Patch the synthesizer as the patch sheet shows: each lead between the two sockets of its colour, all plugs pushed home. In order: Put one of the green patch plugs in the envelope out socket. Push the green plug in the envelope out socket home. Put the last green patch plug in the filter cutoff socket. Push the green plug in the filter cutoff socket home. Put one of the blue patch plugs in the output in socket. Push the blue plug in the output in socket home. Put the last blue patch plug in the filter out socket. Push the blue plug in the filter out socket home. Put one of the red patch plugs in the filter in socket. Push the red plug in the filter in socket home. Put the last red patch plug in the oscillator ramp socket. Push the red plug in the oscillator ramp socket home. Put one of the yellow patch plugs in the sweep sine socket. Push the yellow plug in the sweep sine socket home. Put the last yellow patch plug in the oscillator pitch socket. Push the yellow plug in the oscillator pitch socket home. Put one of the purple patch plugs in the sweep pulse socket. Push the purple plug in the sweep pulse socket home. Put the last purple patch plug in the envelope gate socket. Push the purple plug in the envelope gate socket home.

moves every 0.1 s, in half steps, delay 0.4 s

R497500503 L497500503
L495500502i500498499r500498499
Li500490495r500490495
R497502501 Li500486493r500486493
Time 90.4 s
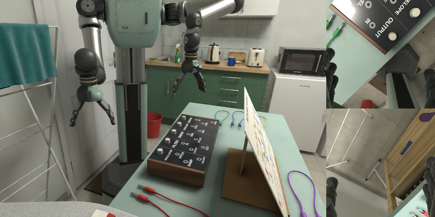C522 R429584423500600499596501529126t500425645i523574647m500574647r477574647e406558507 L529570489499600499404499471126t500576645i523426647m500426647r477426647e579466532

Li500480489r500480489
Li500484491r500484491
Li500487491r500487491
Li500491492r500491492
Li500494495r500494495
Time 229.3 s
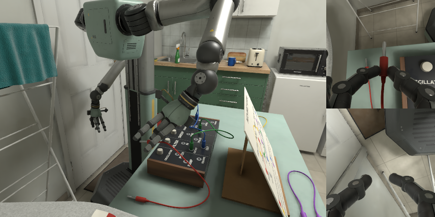C522 R373665570487599494573505431024t500478645i523602629m500520647r477602629e431546618 L491582384439579494540536584008t500518645i523418644m500493646r477418643e551476454

L467500493500506500500 B499500515
L464500494500506500500 B500500516
L461500491498506499500 B500500517
L459500490498506499500 B499500518
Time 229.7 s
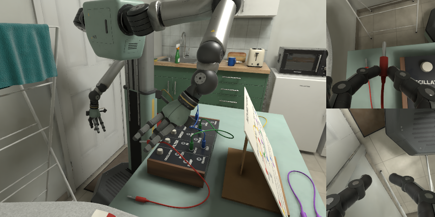C522 R372665567487599493575505434024t500478645i523602629m500520647r477602629e427546617 L491582384439579495540536584008t500518645i523418644m500493646r477418643e553478454

L458500492500508500500 B499500518
L458500492500508500500 B500500519
L455500489500508500500 B500500520
L453500488500508500500 B499500520
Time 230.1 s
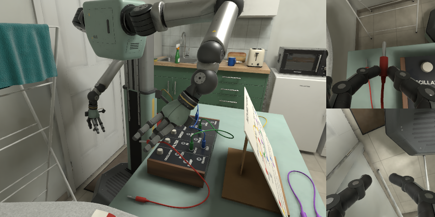C522 R371665564488599493578505438024t500478645i523602629m500520647r477602629e424546617 L490582384439579495540536584008t500518645i523418644m500493646r477418643e555480454

L453500490500508500500 B499500521
L453500490500508500500 B500500522
L451498489498508499500 B500500522
L447500488498510499500 B499500522
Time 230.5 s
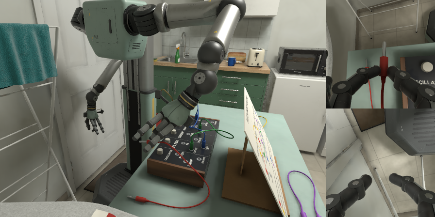C522 R370665560488599492582505443024t500478645i523602629m500520647r477602629e419546616 L490582384439579495540536584008t500518645i523418644m500493646r477418643e557483455

L447500488500510500500 B499500522
L449500489500510500500 B499500523
L447500488500510500500 B500500524
L445500487500510500500 B500500524
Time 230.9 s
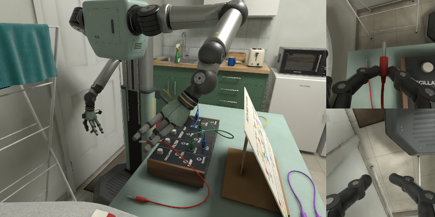C522 R369665556489599491585505448024t500478645i523602629m500520647r477602629e415546615 L490582384439579494540536584008t500518645i523418644m500493646r477418643e560487455

L444500485500510500500 B499500524
L443498487498510499500 B499500525
L444498489498510499500 B500500525
L443500487500510500500 B500500525
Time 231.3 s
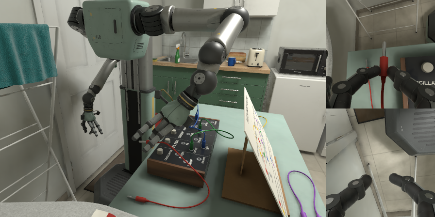C522 R368665551489599490589505454024t500478645i523602629m500520647r477602629e410546613 L490582384439579495540536584008t500518645i523418644m500493646r477418643e562491456

L441500486500510500500 B499500525
L443500487500510500500 B499500524
L443500489500510500500 B499500525
L441500486498510499500 B499500525
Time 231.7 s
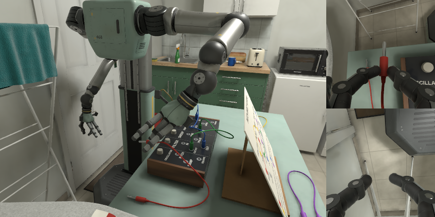C522 R368665546490599490592505461024t500478645i523602629m500520647r477602629e404546611 L490582384439579495541537584008t500518645i523418644m500493646r477418643e563496456

L441500486499510497500 B499500526
L441500486501510498500 B500500525
L441500488500510500500 B500500525
L441500488500510500500e451512445 B499501525
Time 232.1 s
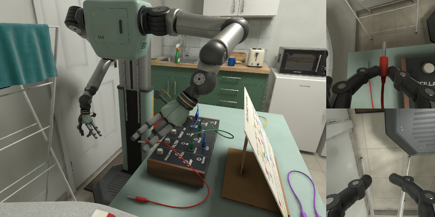C522 R367665540491599489595505468024t500478645i523602629m500520647r477602629e399546608 L489582384439579495541536584008t500518645i523418644m500493646r477418643e563500456

L443500487500510500500 B499501524
L445498487498510499500 B499500524
L444500489500510500500 B500499525
L443500489500510500500 B500500524
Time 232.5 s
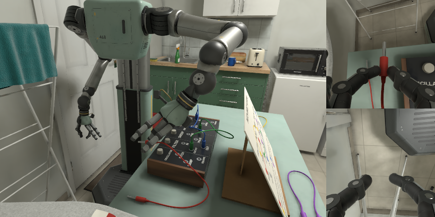C522 R368665535492599488597505476024t500478645i523602629m500520647r477602629e394546605 L489582384439579495541536584008t500518645i523418644m500493646r477418643e562504457

L443500487500508500500 B499500523
L446500490500508500500 B499500523
L448500492498510499500 B500500523
L448500491498510499500 B500500522
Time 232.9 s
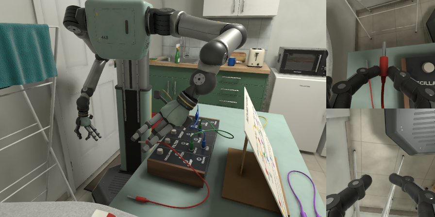C522 R369665530492599488598505483024t500478645i523602629m500520647r477602629e390546601 L489582384439579496541536584008t500518645i523418644m500493646r477418643e561505457

L447500488500508500500 B499500522
L449500489500508500500 B499500521
L450500491500508500500 B499500521
L452500492500508500500 B500500520
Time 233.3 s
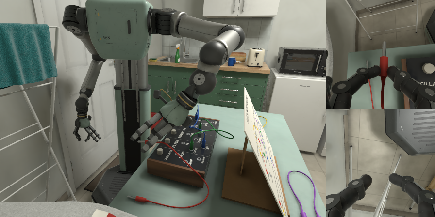C522 R369665525493599487599505489024t500478645i523602629m500520647r477602629e386546598 L489581384439579495541536584008t500518645i523418644m500493646r477418643e560507458

L452500492500508500500 B500500520
L455500491501508498500 B499500519
L456500493501508498500e450492461 B499500518
L457498496500506500500i500500499m500509496 B500500517
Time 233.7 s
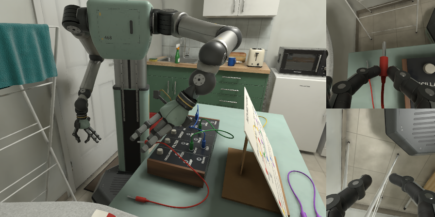C522 R371665520494599487600505496024t500478645i523602629m500520647r477602629e382546595 L489582383439579495541536584008t500518645i523418644m500493646r477418643e557507458

L460500494498506499500 B500500517
L462502493500506500500 B499500516
L464502494500506500500 B499500515
L465500498500506500500 B500500515
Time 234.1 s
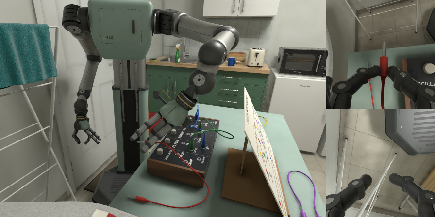C522 R372665517495599487600505502024t500478645i523602629m500520647r477602629e379546591 L489582384439579496541536584008t500518645i523418644m500493646r477418643e554507459

L465500498500506500500 B500500514
L467500497500506500500 B500500513
L469502498500506500500 B500500512
L473500499 B500500511
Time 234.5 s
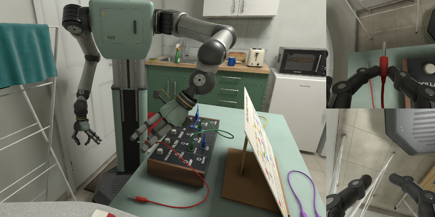C522 R373665513496599486600505507024t500478645i523602629m500520647r477602629e377545588 L489582383439579495541536584008t500518645i523418643m500493646r477418643e552506459

L473500499501504498500 B499500510
L477500500501504498500 B499500509
L476500502500504500500 B500500508
L480502502 B500500507
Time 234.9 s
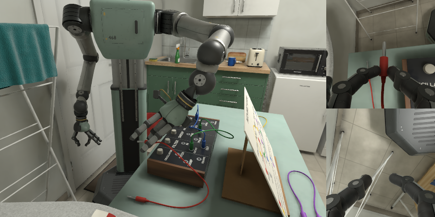C522 R375665511496599486599505511024t500478645i523602629m500520647r477602629e375545586 L489582383439579496541536584008t500518645i523418643m500493646r477418643e550506460

L482502502500502500500 B500500506
L484502503500502500500 B500500506
L486500504500502500500 B500500505
L487502506 B500500503
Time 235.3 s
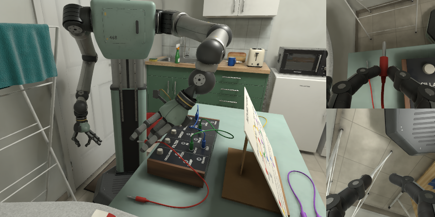C522 R375665509497599486599505514024t500478645i523602629m500520647r477602629e374545584 L489581384439579496541536584008t500519645i523418643m500493646r477418643e548506460

B500500502
L493502508
L494500506
hold
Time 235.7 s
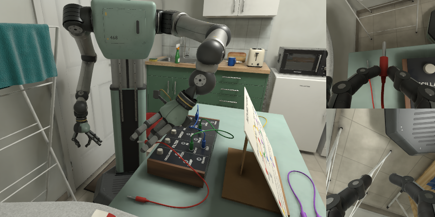C522 R376665508497599486599505516024t500478645i523602629m500520647r477602629e373545583 L489581383439579495541536584008t500519645i523418643m500493646r477418643e547506461

hold
R497502501 L508498520493512489500
L519496532486526478500
L523494538482530473500
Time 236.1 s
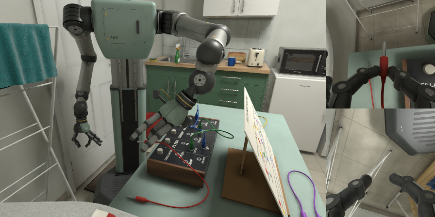C522 R376665508497599486599505516024t500478645i523602629m500520647r477602629e373545582 L488581384439579495541536584008t500519645i523418643m500493646r477418643e547506461

L522494539481530474500
L522494539481530476500
L523496538478530478500
L523496538475530481500
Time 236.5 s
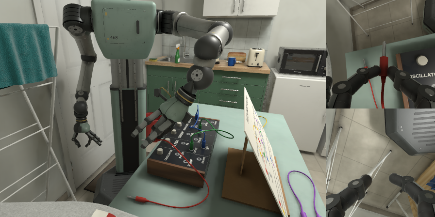C522 R376665508497599486599505516024t500478645i523602629m500520647r477602629e373545583 L491581387447585496554537575008t500519645i523418643m500493646r477418643e549503462

L523496538476530483500
L523494538476530485500
L523496538473530486500
L523496538472530490500
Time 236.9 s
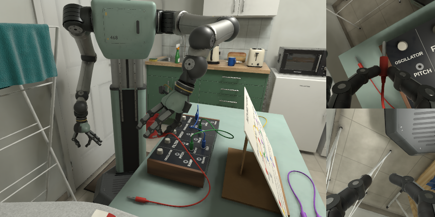C522 R376665508497599486599505516024t500478645i523602629m500520647r477602629e373545583 L497580395461592492575537555008t500519645i523418643m500493646r477418643e556498466

L523496538471530492500m500511495
L525498538471528492500i500500501e547502561
L522500539470528490500t500493498i500502501m500512494r500502501e545502564
L520502539467526486500t500494498i500503502m500510495r500503501e541506565
